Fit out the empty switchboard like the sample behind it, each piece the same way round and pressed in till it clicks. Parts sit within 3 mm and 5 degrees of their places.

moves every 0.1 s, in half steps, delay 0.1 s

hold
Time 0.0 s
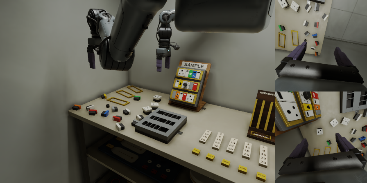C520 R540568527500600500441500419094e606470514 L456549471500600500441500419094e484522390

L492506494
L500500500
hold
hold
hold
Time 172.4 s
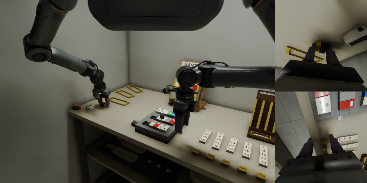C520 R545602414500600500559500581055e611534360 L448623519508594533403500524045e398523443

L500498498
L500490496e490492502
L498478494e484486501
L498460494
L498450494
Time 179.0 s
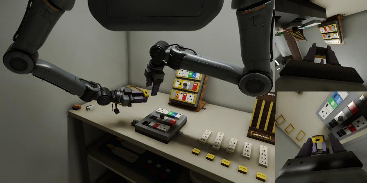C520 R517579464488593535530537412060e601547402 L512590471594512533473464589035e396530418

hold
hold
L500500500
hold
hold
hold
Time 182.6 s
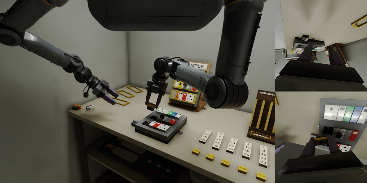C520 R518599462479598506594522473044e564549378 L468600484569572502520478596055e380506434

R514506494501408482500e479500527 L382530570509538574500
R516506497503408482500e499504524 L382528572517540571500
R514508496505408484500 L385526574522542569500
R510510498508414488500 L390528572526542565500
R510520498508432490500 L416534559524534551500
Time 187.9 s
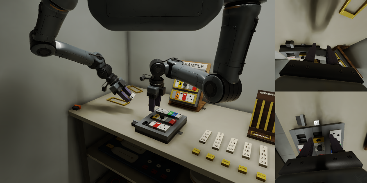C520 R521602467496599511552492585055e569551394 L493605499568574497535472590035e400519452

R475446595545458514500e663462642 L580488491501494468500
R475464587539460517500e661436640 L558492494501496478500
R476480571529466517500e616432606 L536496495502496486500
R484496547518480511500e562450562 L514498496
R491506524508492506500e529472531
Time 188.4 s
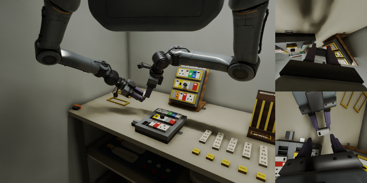C520 R514591489475588540525466591060e603540426 L510603497582557501523465591035e406528448

R496506510502496504500
R500502504
hold
hold
hold
hold
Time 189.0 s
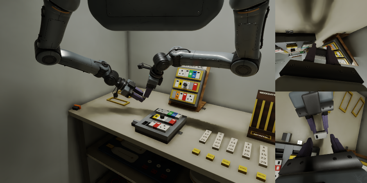C520 R513592491472587541523465591060e606537430 L510603497582557501523465591035e406528447

hold
R498508504
R496514506e499492518
R494518508500502498500e499486528
R494520512e495490524
R494518508e495494516
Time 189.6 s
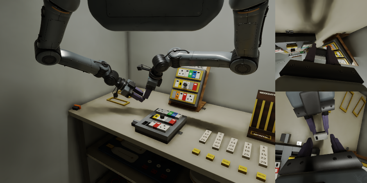C520 R513595492473587541523465591060e606535433 L510603497582557501523465591035e406528447

R496514504500500500460e498494514
R498506504500500500460
R498500500500498500460
hold
R500500500500500500460
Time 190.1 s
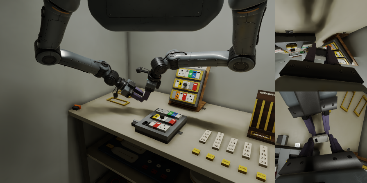C520 R512598494473587541523464591046e605534436 L510603497582557501523465591035e406528447

R500500500500500500490
R500500500500500500490 L500500502500500500517
R500500500500500500490
hold
L500500500
hold
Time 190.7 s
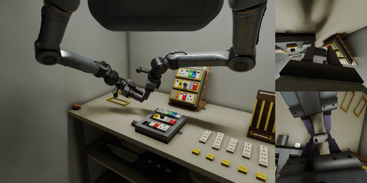C520 R512598494473587541523464591044e605534436 L510603497582557501523465591049e406528447

hold
L498500500
L490494500
R502498500500502500500 L480486499
R504494496500506500500 L460476497500500504500
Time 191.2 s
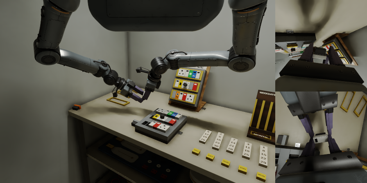C520 R512598494473587541523464591044e605534436 L508602497582557501523465591052e406527447

R506490490498516500500 L442470492498498508500
R507490484494540498500 L425478477495492526500
R511494480492564496500 L415492461494486546500
R513500476490584498500 L408502447490484564500
R515504473488596500500 L410508441489486572500
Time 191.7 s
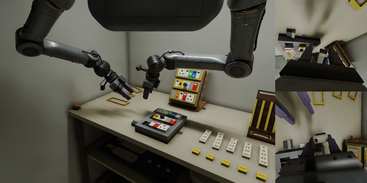C520 R514596490491590544555468577044e601539431 L489597490564577504524475594052e392518443

R515506471486600500500 L428506454492490558500
R513506470486602502500 L453504472495494540500
R511508468488602506500 L476504487499498522500
R509508466488600508500
R507506466490600510500e463508479 L502502498
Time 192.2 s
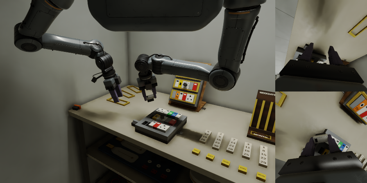C520 R518597482521595524598478501044e582547420 L475598481529596504524489596052e390513445

R503506468494598512500
R503508470496598512500
R501506470498598514500
R501506470500598514500
R499506472504596514500
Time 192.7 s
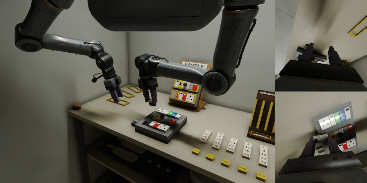C520 R518599473518598498559487420044e574550413 L475598481529596504524489596052e391514446

R499506474506596512500
R499506476508596512500
R499506476510594510500
R501510478512592508500
R501520484510574506500
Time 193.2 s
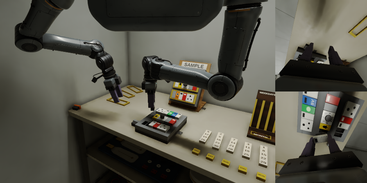C520 R518601466503600496472497404044e576551403 L475598481529596504524489596052e391514446

R502528488506552502500
R500530494504528500500
R500524498502510500500
R500512500
R500504502
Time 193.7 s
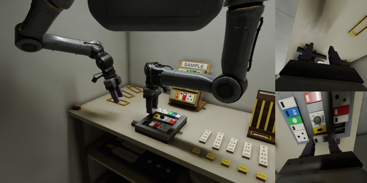C520 R518608463501600500440500420044e578551398 L475598481529596504524489596052e391514446

hold
R500500500
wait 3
R500504498500500502500
R500508498
R498514498
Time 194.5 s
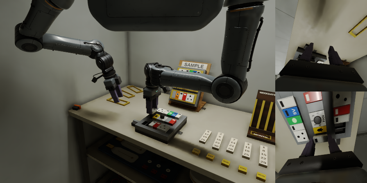C520 R518608463500600500441500419044e577551398 L475598481529596504524489596052e391514446

R498520500502500500500
R500524500
R500524500
R500528500
R500530500
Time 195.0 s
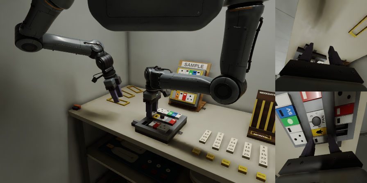C520 R518613463500600501441500419044e575551395 L475598481529596504524489596052e391514446

R500528498
R500524498
hold
hold
R500518498
R500510498
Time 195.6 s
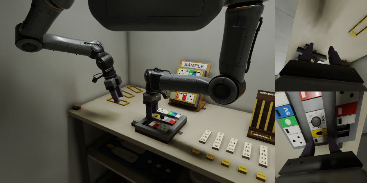C520 R518615463500600500441500419044e573551395 L475598481529596504524489596052e391514446

R500502498
R500496498
hold
R500494498
hold
hold
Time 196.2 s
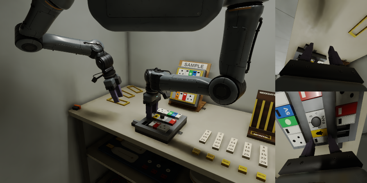C520 R518615463500600501441500419044e574551395 L475598481529596504524489596052e391514446

R500494498500500500511 L512506488498506498495
L527514473494516498500
L546524454492526498500
L562532442490534498500
L570538434488540498500
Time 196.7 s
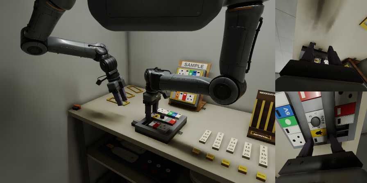C520 R518614463500600501441500419055e574551395 L482602474530595495538493592047e395517447

L568538438488540498500
L550542452490530498500
L531544469494518500500
L513538484498508500500
L504526494
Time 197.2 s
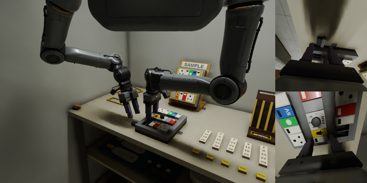C520 R518614463500600501441501419055e574551395 L496613461527594479562500578047e410527452

R500490500 L498512500500500500500
R500478500
R500460502
R500448502e521498529
R500454500
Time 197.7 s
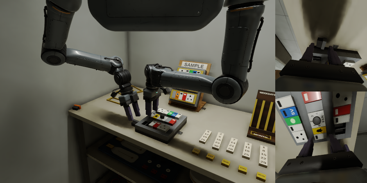C520 R518608463500600501441501419055e577551397 L496616460527594478563500578047e411529451

R500468500
R500484498498500500500
hold
hold
hold
hold
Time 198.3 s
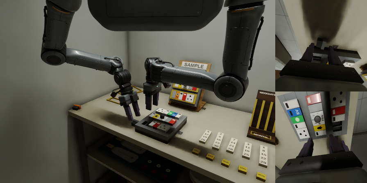C520 R518602463500600500441500419055e580551401 L496616461527594479562500578047e411529451

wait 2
L502510498
L504520496
L508528492
L510532492
L508526494
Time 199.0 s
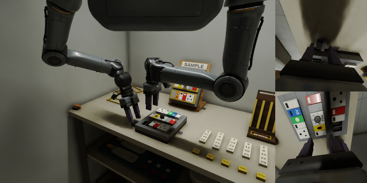C520 R518602463500600500441500419055e580551401 L497619460527594479562500578047e413530450

L504518496500500502460
L502508498500500502460
L502502500500500500460
hold
L498500500500500500466
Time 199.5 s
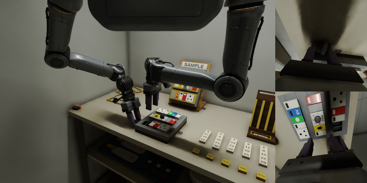C520 R518602463500600500441500419055e580551401 L499624459526594478563500578034e415532450

hold
L500498500
L498486500e494492508
L496472506500498500500
L483460521500484500500
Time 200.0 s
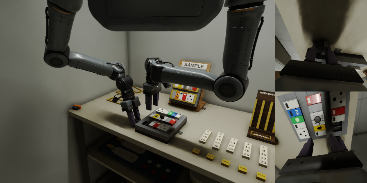C520 R518602463500600500441500419055e580551401 L498622459526594479562500578032e414531450

L465458539500466500500
L444474564500444500500
L433498580500430500500
L440522568500438500500
L460538545500456500500
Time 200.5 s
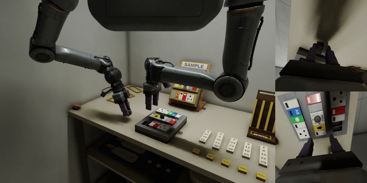C520 R518602463499600500441500419055e580551401 L485616474533594492521501598032e402525446

L483540523500476500500
L496530508502494500517
L500516502502500500500
hold
hold
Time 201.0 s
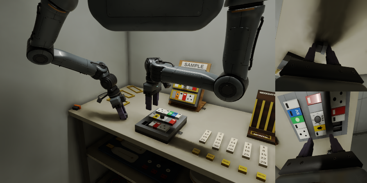C520 R518602463500600500441500419055e580551401 L481623479534594498506500600043e401526443

hold
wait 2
L496490500
L494478500
L492460500
L492450500
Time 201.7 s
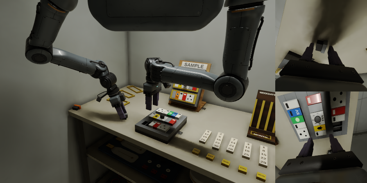C520 R518602463500600500441500419055e580551401 L481621479534594498506500600049e400525443

L494456500
L500470500
L502486500
hold
L500500500
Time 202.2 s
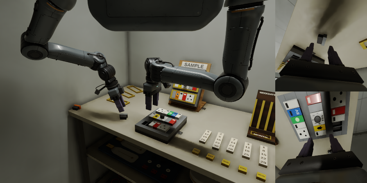C520 R518602463499600500441500419055e580551401 L480611479534594498506500600049e396521443

hold
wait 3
L488500506500486500497
L473500515500468500497
L451498524500446500500
L433498532500426500500
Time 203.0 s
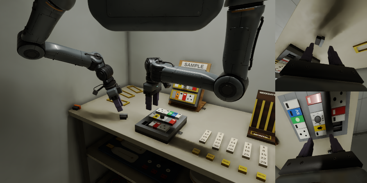C520 R518602463500600500441500419055e580551401 L475611481534594504489500599048e394520441

L421500539500412500500
L417498539500408500500
L415498539500408500500e471476469
L415498539502406500500e479482477
L413498539502406500500
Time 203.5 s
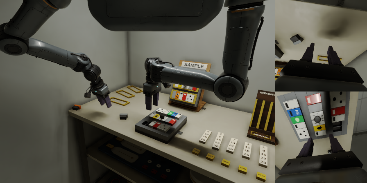C520 R518602463499600500441500419055e580551401 L453611492520594527418501557046e384514430

L413500535500408500500
L413500535500406500500
L413498533500406500500
L413498531500408500500
L413500531500406502500
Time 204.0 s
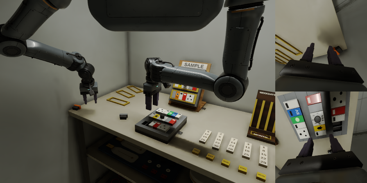C520 R518602463500600500441500419055e580551401 L428610502491594532404501470046e384515427

L417500529500408502500e537540515
L423504525500414500500e541538521
L439516520500434500500
L460528511500454500500
L480530505500476500500
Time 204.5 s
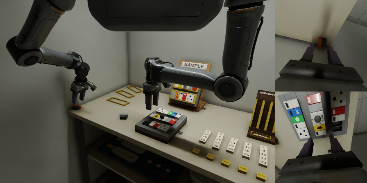C520 R518602463500600500441500419055e580551401 L408613508471594517451500413046e393525430

L494522502
L500512502500500502500
hold
hold
hold
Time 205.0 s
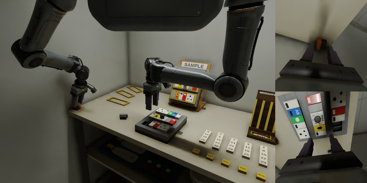C520 R518602463500600500441500419055e580551401 L407617509469594515457500410046e396527431

hold
hold
L500500500
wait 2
L498506500
L494516502
L492524502
L492526502
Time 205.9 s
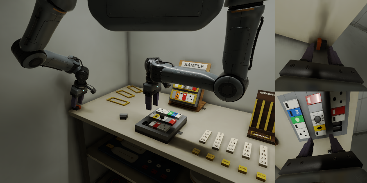C520 R518602463500600500441500419055e580551401 L406619509469594515457500410046e396527431

L494520504500498500500
L496514502500498500460
L498506502500500500460
L498502500500500500460
hold
